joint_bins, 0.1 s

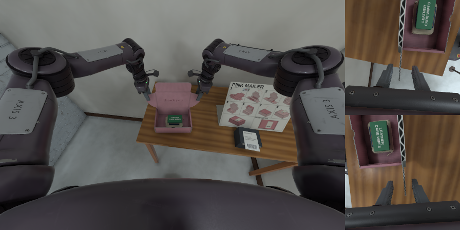R joints 99 18 -119 57 -67 27 42, 629 -155 197, 0 14 -99, 100 0 0, 40. L joints 98 18 -116 56 -69 25 41, 628 147 198, 0 -14 -99, -100 0 0, 40. Torso joints 812. Base. Head 0 55. Camera 130 0 712, 57 0 -82, 0 -100 0

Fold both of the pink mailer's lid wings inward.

128 127 128 127 128 128 128 85 128 128 128 128 128 128 128 86 128 128 128 128 128 128
